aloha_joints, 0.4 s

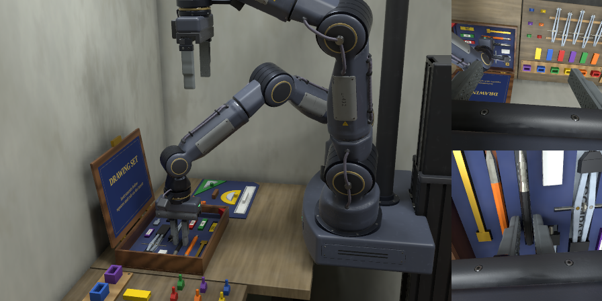R joints -52 80 -29 60 17 57 122, 488 164 25, 0 -1 -100, 100 -1 0, 16. L joints -5 5 3 62 -22 114 -1, 376 322 495, 0 0 -100, 0 100 0, 110. Torso joints 484. Base. Camera 92 1321 695, 21 -92 -33, -98 -22 -3
[-0.088, 0.087, 0.047, 1.084, -0.385, 1.991, -0.020, 1.00, -0.914, 1.400, -0.513, 1.054, 0.293, 0.995, 2.135, 0.14, 0.484, 0.000, 0.000, 0.000]

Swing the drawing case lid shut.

[-0.120, 0.169, 0.069, 1.125, -0.378, 1.845, 0.075, 0.59, -0.912, 1.256, -0.529, 1.236, 0.274, 0.952, 2.063, 0.14, 0.484, 0.000, 0.000, 0.000]
